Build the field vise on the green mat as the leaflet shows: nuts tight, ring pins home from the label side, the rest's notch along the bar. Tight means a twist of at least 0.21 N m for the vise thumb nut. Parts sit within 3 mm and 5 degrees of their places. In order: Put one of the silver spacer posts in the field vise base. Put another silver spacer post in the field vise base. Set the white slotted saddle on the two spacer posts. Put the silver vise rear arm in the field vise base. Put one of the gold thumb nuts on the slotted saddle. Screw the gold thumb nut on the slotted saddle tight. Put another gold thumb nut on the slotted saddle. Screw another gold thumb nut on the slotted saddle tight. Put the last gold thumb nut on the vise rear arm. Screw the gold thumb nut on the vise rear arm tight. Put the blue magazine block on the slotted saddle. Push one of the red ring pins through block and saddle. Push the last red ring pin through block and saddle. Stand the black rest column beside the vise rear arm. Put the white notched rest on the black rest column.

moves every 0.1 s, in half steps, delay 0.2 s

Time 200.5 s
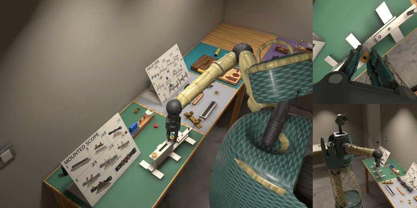C542 R526805518499600500598501478023e620702579

R500498500499606502500
R500498500499606502500e509510500
R500498500499606502500
R500498500499606502500
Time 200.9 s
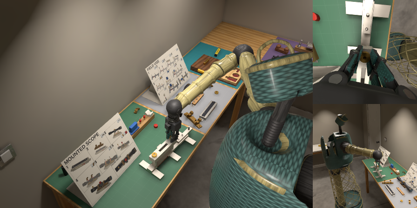C542 R526805518499600500553500415023e621704579

R500498500499606502500e507514499
R500498500499604502500
R500498500499604502500
R500498500499606502500e509514500
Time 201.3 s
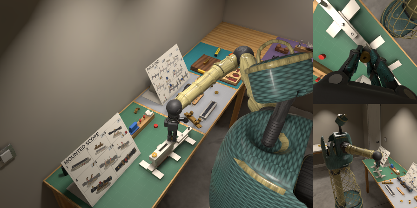C542 R526805518499600500477500403023e623707579

R500498500499606502500
R500498500499606502500
R500498500499606502500
R500498500499606502500e513514500
